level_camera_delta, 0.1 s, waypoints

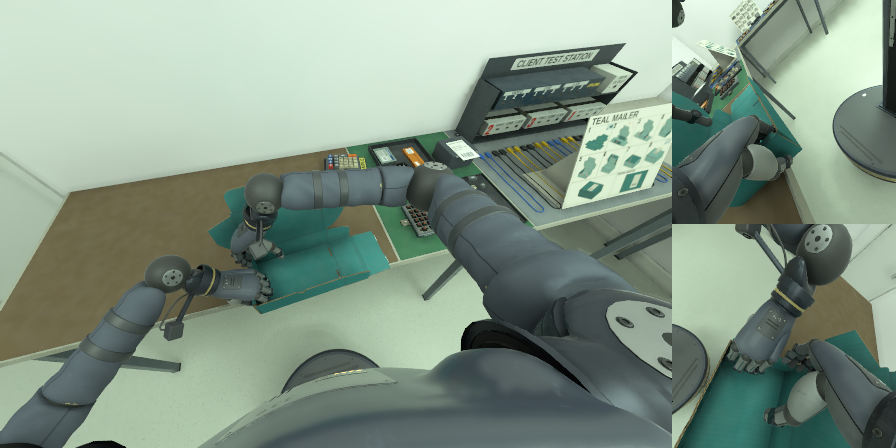R -182 511 263, 23 97 2, -97 23 -11, 73, tips 15 3 125, 21 90 126, 4 91 126, -13 91 122, -28 92 108. L -211 600 180, 3 100 1, -99 3 -15, 4, tips 16 -46 123, 21 -66 125, 4 -64 124, -12 -61 121, -27 -81 110. Base. Head -15 54. Camera 1427, 0 81 59, 100 0 0

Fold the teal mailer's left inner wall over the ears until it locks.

R500500500500500500501t500499499i500500500m500500500r500500500l500500499 L500500499500501500496t503470483i500519493m501508497r500504498l500500500 B500500500 E504499
